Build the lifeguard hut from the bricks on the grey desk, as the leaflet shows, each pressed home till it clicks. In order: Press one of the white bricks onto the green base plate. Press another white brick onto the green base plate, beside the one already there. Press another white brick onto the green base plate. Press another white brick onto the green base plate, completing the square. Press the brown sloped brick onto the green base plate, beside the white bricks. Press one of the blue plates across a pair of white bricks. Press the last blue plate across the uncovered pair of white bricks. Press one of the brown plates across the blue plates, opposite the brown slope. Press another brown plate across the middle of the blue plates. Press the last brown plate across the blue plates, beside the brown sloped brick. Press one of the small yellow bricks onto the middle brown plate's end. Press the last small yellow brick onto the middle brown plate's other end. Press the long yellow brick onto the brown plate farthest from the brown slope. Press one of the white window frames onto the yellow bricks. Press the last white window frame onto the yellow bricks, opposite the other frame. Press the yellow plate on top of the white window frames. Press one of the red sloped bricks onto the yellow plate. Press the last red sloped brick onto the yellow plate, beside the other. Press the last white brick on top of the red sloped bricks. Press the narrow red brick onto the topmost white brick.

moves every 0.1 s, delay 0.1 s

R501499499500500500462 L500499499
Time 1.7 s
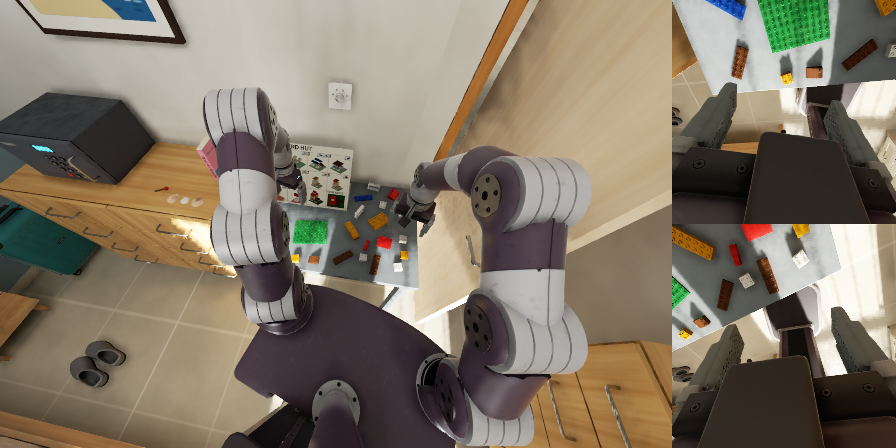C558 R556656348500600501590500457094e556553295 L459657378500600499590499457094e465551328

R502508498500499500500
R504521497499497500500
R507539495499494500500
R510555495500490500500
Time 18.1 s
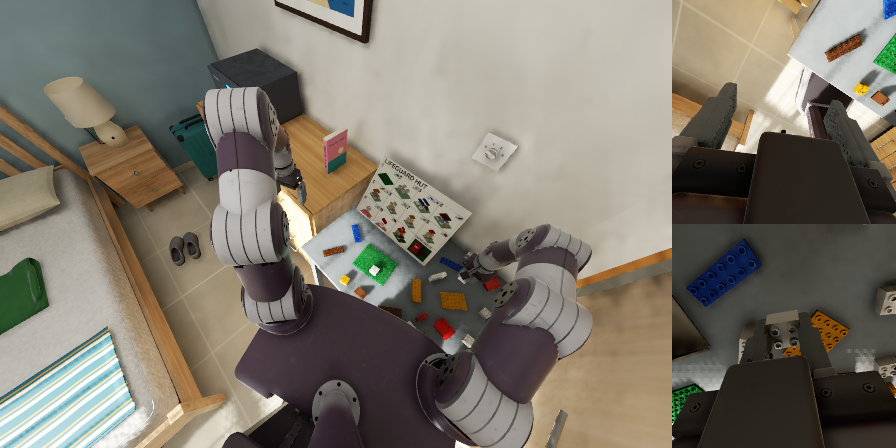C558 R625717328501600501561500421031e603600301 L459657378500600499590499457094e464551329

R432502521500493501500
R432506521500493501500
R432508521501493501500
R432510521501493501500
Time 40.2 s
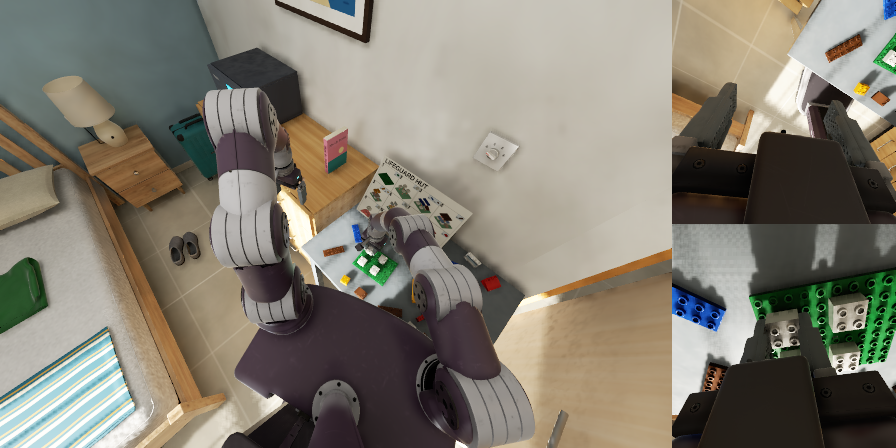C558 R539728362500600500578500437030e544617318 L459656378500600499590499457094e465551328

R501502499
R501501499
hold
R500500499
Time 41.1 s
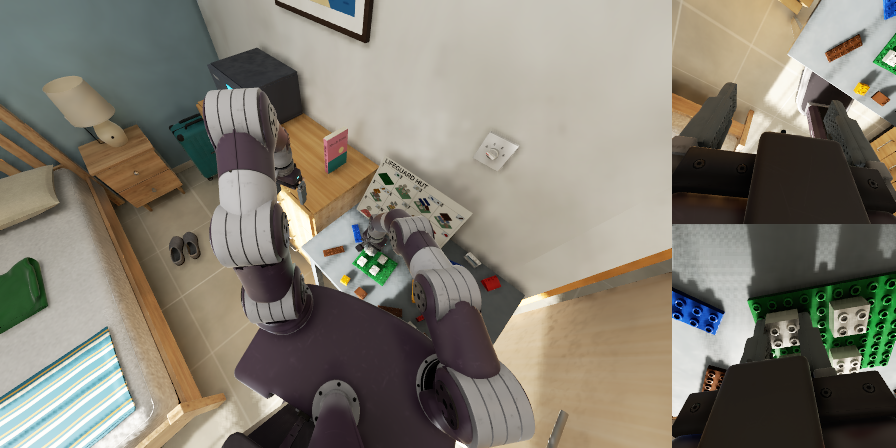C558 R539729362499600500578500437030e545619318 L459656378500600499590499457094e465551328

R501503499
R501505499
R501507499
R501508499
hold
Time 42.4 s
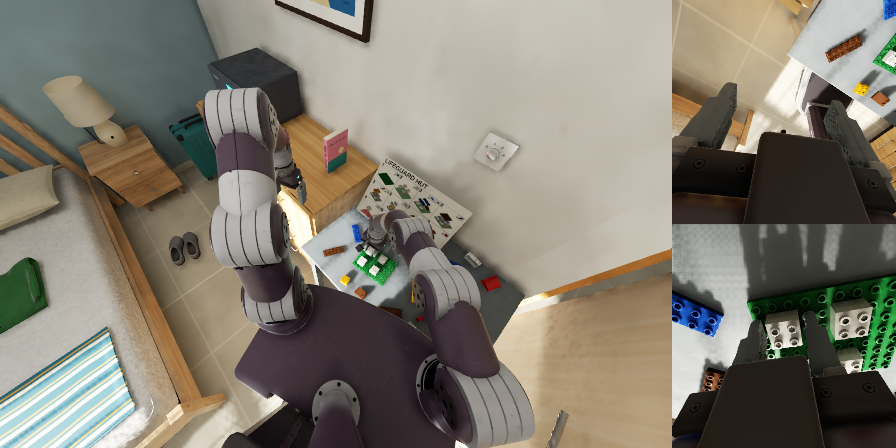C558 R539730362499600500578500437041e545620318 L459656378500600499590499457094e465551328

hold
R500487499
R500475496501500499500
R496466484
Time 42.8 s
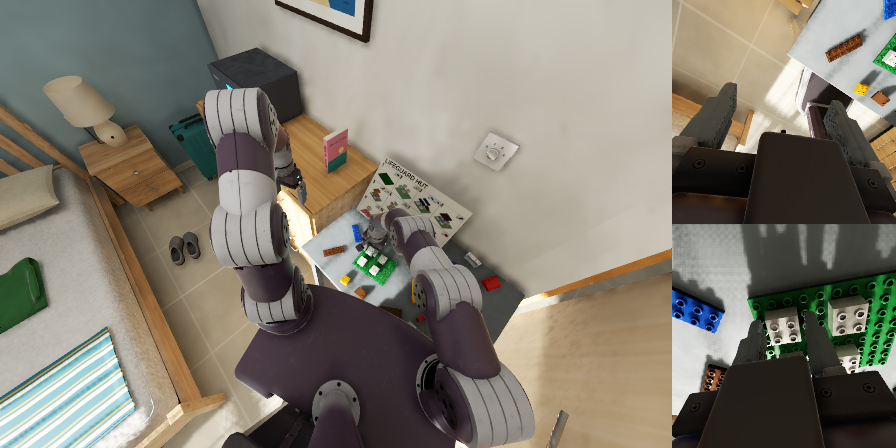C558 R539727362499600500578501437041e545618318 L459656378500600499590499457094e465551328

R492466467500500499515
R487476452499497500500
R486490443499491500500
R487500447499476500500
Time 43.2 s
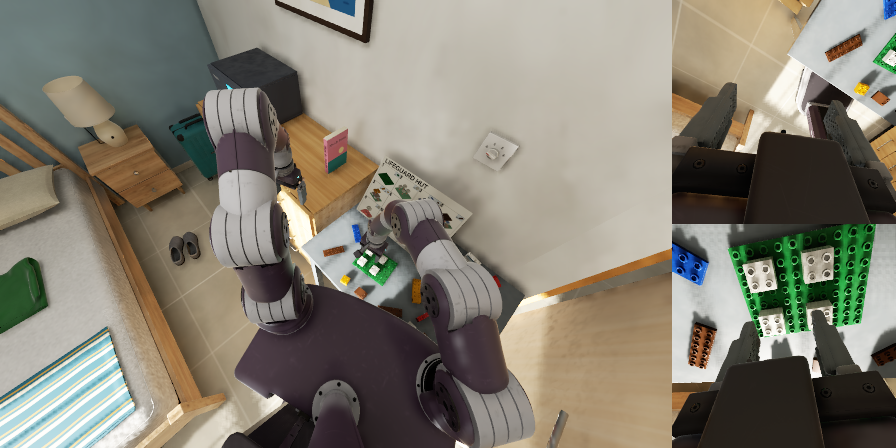C558 R535716348500600501580501439056e542599316 L459656378500600499590499457094e465551328

R490503458499463500500e487491495 Le501501501
R492505465499455500500
R493505469499452500500
R493505471499452501500
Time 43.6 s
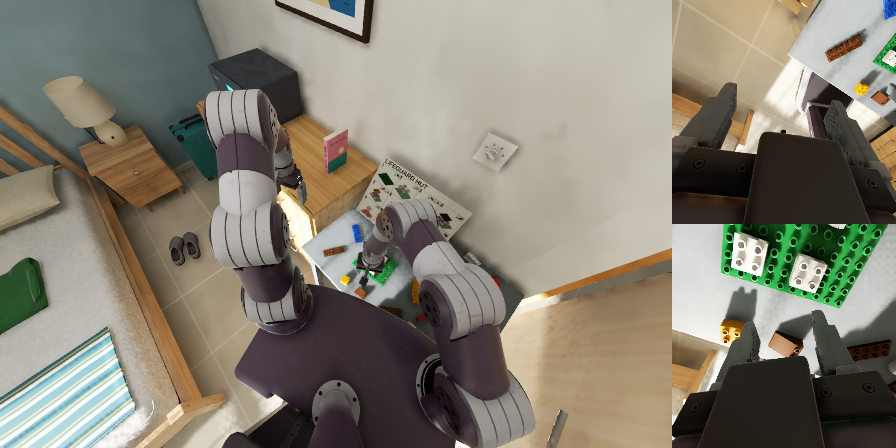C558 R531718331500600501599500489056e536594312 L459657378500600499590499457094e465552328

R493505470499454501500
R493505471500458500500
R494505474500465500500
R495504480499477500500e492504490 Le500500502
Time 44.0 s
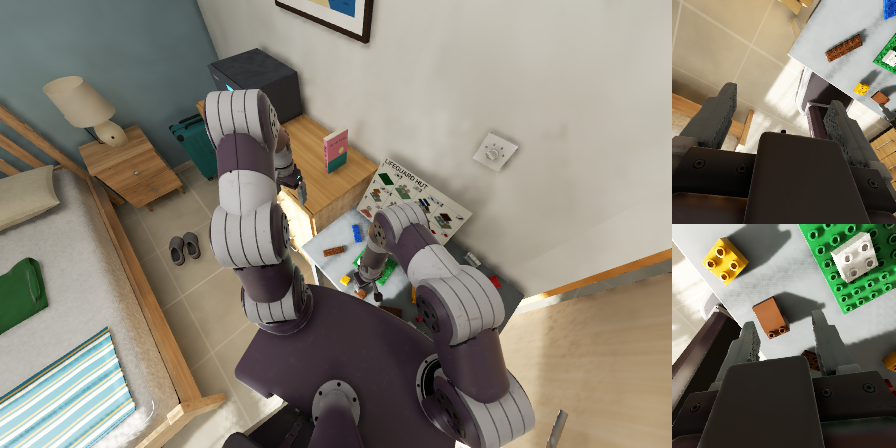C558 R527721319500600501586500551056e531595310 L459657378500600499590499457094e465552328

R497503485500487500500e496503490
R499501492500494500500e498502493 Le500501499
R500500496
hold
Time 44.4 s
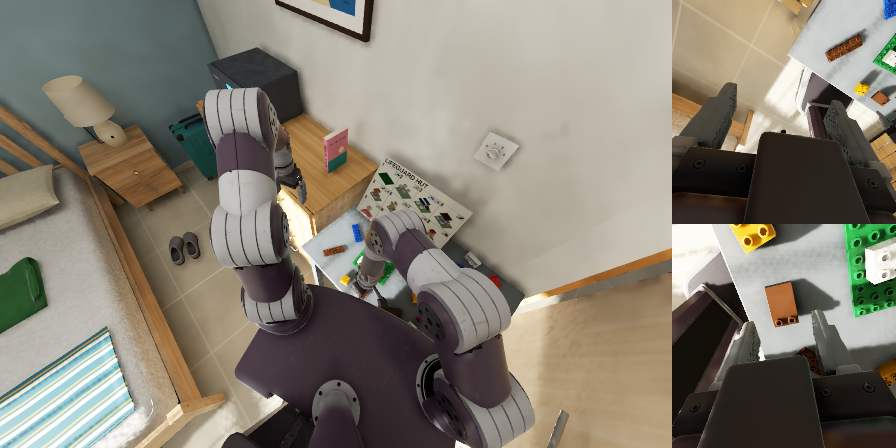C558 R526721315500600500576500566056e529595306 L460656378500600499590499457094e465551328

hold
hold
hold
R499508501500498500492
R497517503500496500500
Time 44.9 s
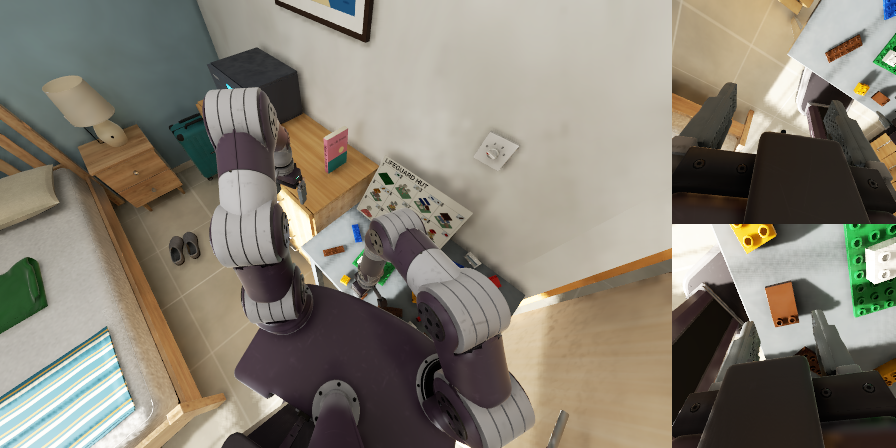C558 R526721315500600500576500565056e529595306 L459656378500600499590499457094e465551328

R497522502
R499522500
R500515499
R501506499
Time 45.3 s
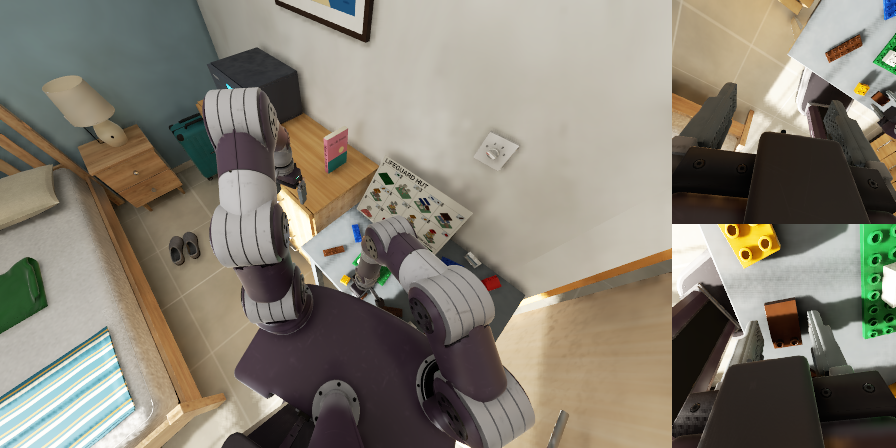C558 R525731316500600499573500568048e528604307 L460656378500600499590499457094e465551328

R500501499
R500500499
hold
R501499499501500500472
hold
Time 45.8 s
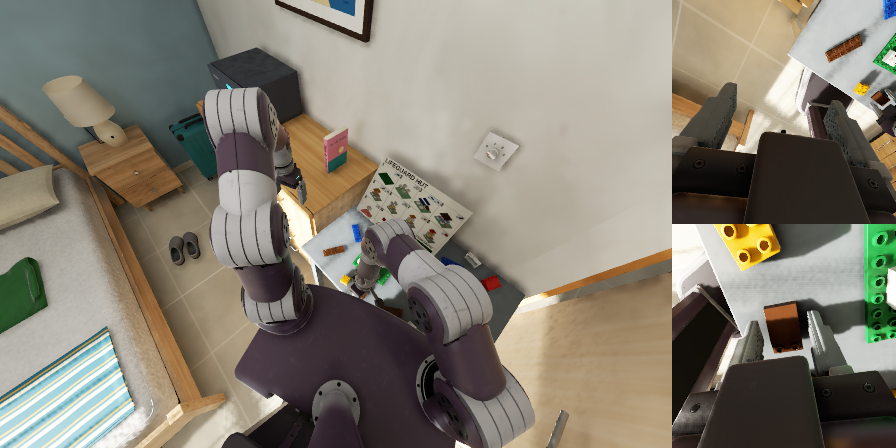C558 R525732316500600500573500568048e528606307 L459656378500600499590499457094e465551328

hold
R500500499500500500500
hold
hold
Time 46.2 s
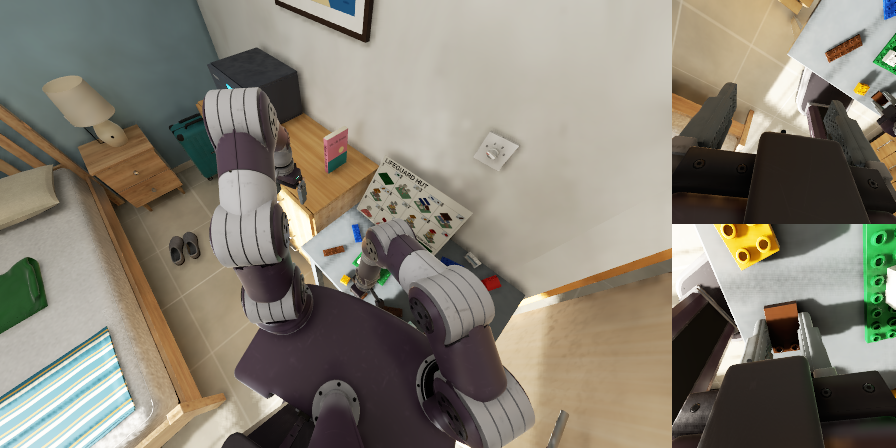C558 R525732316500600500573500568031e528606307 L459656378500600499590499457094e465551328

hold
hold
R501495499500504500500
R502490499500509500500
R505490499500518500500
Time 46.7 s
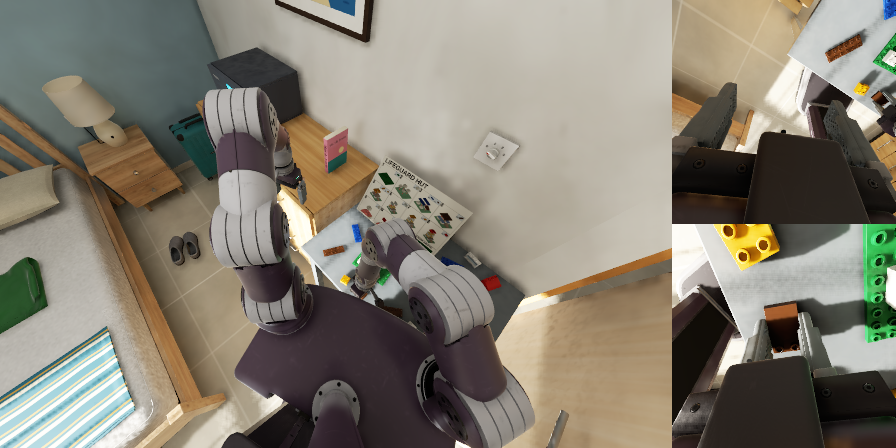C558 R525731316500600500575500566030e528605307 L459656378500600499590499457094e465551328

R508492499500527500500e505492507 Le500499500
R511494500500538500500e506494511 Le500500502
R513495500500546500500e509495508
R513496501501550500500e511497503
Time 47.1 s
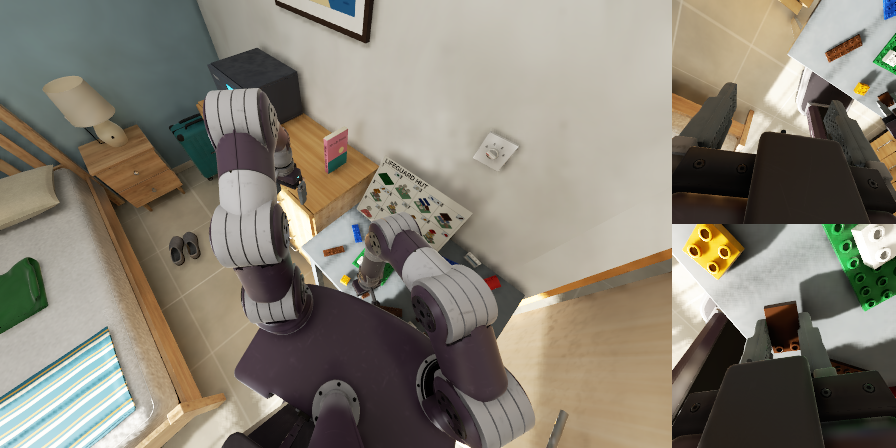C558 R528728316500600500594500534031e530602309 L460657378500600499590499457094e465551328

R512497501501551500500e510497506 Le500501499
R511497501500551500500e508498507
R510498501500551500500e510498506
R510498502500551500500e510499504
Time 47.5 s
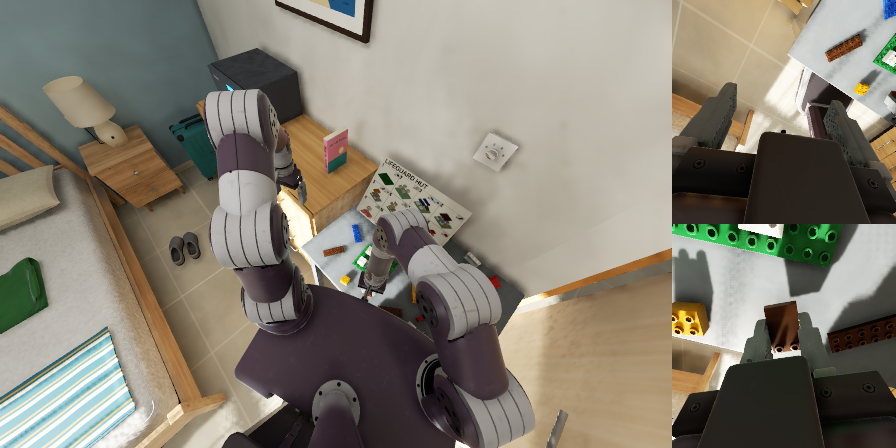C558 R533727317500600500592500461031e534601311 L459657378500600499590499457094e465552328

R511498502500552500500e510499504
R510498503501552500500e510499504
R510498504501552500500e510499504
R511498504501552500500e511499506
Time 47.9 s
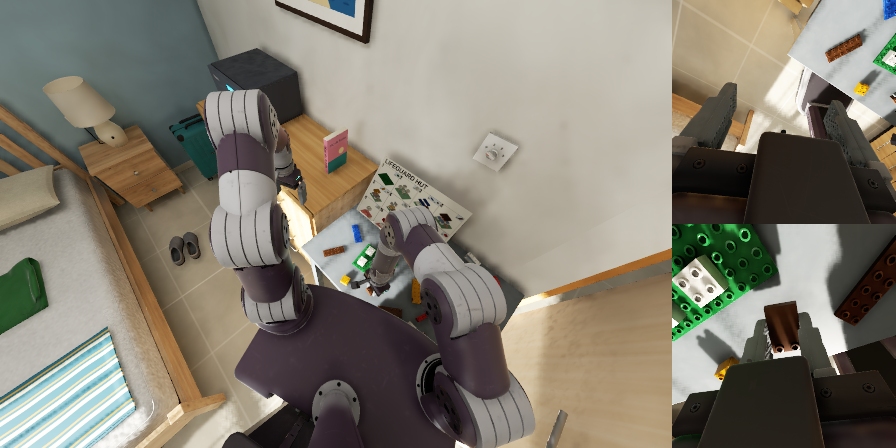C558 R537727318501600500541500409031e538601312 L459657378500600499590499457094e465552328

R512498505501551500500e511500506
R512499506501551500500e513500506
R514499509501548500500e515501505
R521499520501534500500e522501506
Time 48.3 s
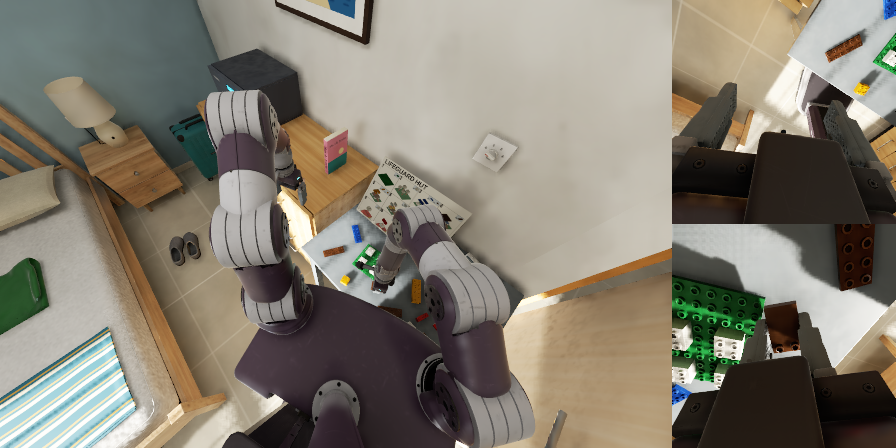C558 R542727321500600500467500406031e543601313 L459658378500600499590499457094e465552328

R528499530500519500500e526503509
R526501534e522508506 Le500500501
R520502531500502499500
R510504521
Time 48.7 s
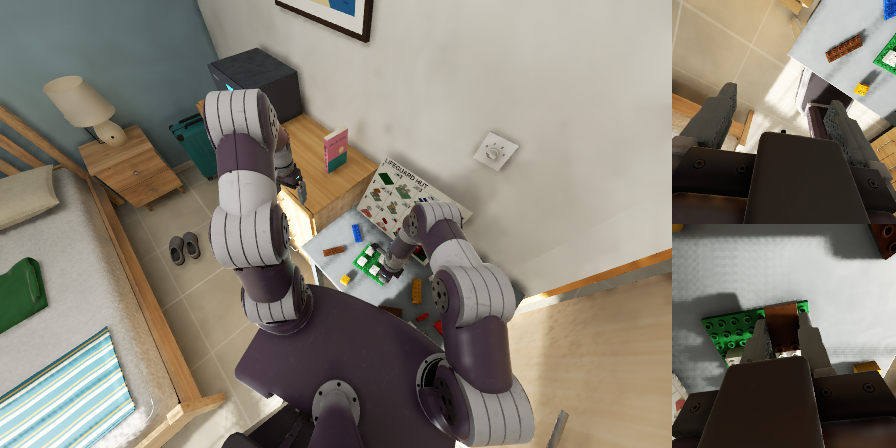C558 R552726332499600499437499422030e552601316 L459656378500600499590499457094e465551328

R503506510
R501503503
hold
hold
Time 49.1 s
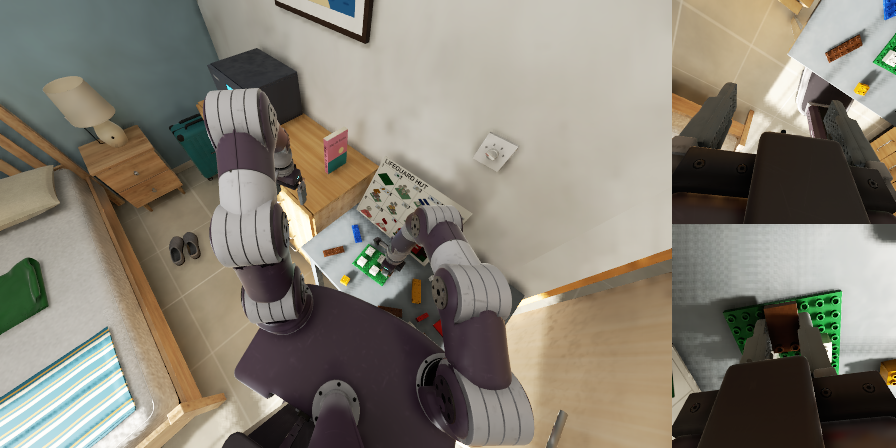C558 R554728339500600500437500422030e554605317 L459657378500600499590499457094e465551328

hold
R499501500502501501500
R498502501503501501500
R498502500
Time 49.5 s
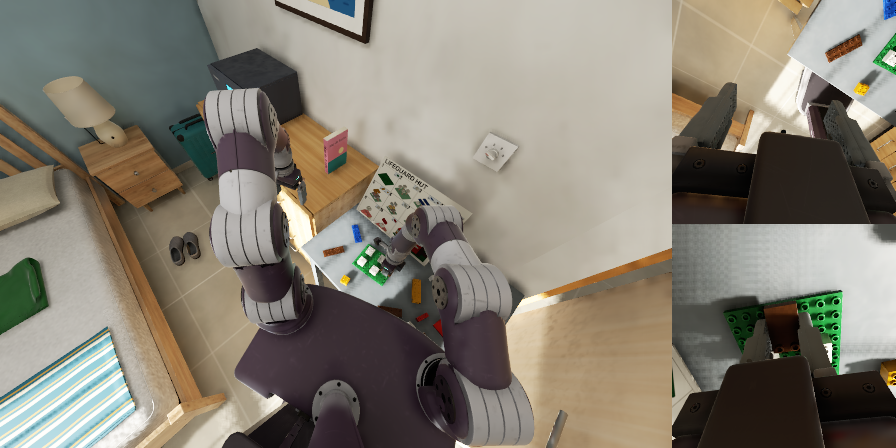C558 R554729339500600501437500423030e554606317 L459657378500600499590499457094e465552328

R499501500
R500501500501500500500
hold
R500500499
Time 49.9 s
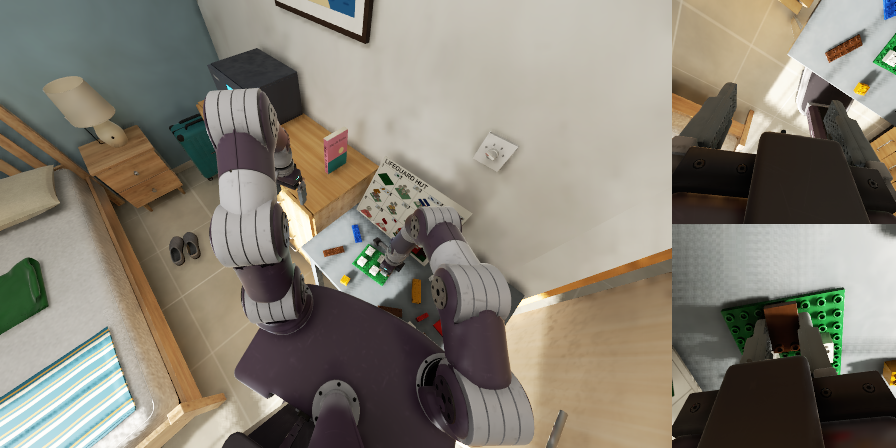C558 R554730340499600503436502423030e554606317 L459657378500600499590499457094e465551328

R500500499
R500501499
R500502499
hold
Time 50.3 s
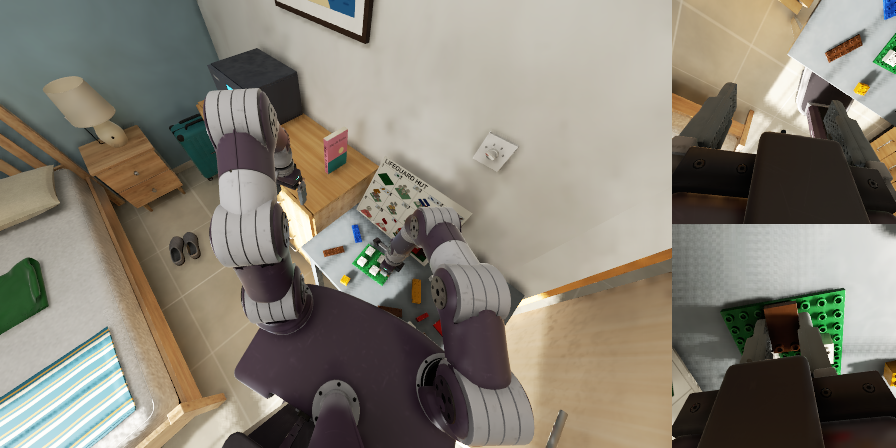C558 R554730340499600503437502423030e554607317 L459657378500600499590499457094e465552328

hold
R500504499
R500507499
R500508498
R500508498
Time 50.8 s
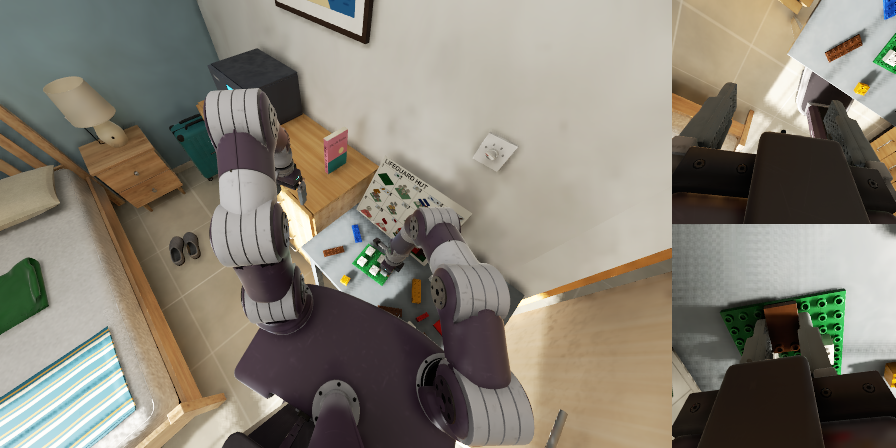C558 R554731340499600503437502423030e554607317 L459657378500600499590499457094e465552329

hold
hold
R500503498
R500500498500500501511
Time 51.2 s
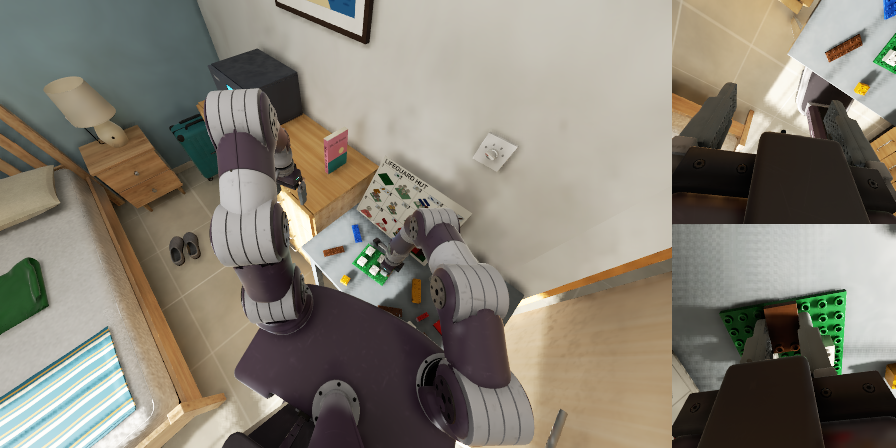C558 R554731340500600503437502423030e554608318 L459657379500600499590499457094e465552329

hold
R500499499
hold
hold
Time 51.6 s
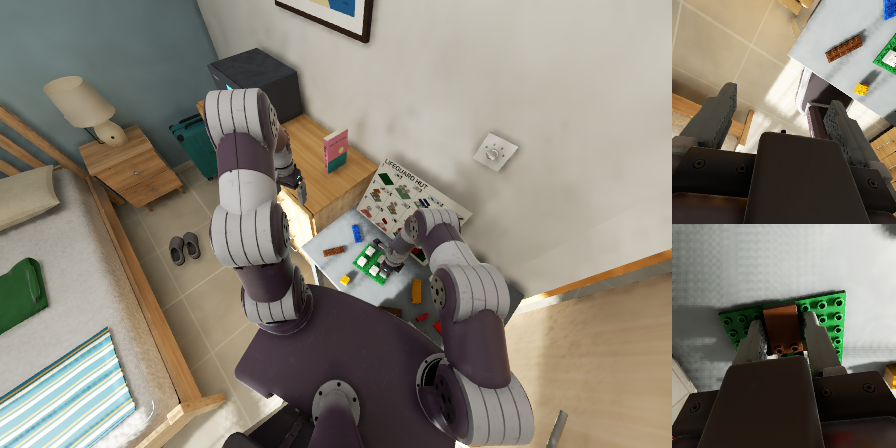C558 R554731339499600503437501423041e554608317 L459657378500600499590499457094e465551328

hold
hold
R501487499499500499500
R503473495497500499500
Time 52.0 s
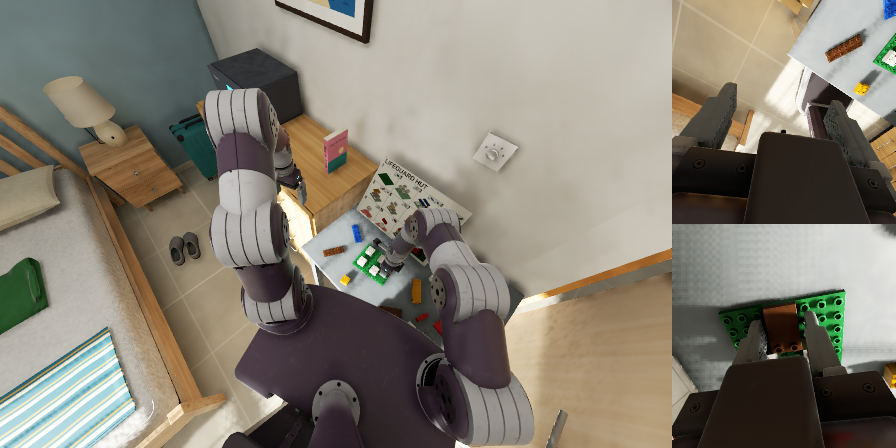C558 R554731339499600502437501423041e554608317 L459657378500600499590499457094e465551328

R513463483
R525461470499500500540
R539468460500500500540
R549480456499500500540
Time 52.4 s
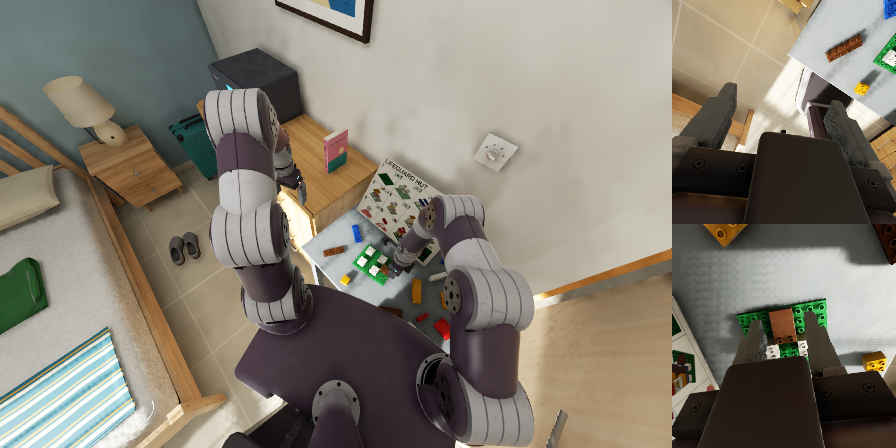C558 R561716331500600501437501423056e558594314 L459657378500600499590499457094e465551328

R557492459499500500523
R561499467499499500500
R562505480500489500500e551506480 Le500500502
R559508492500477500500e546512482
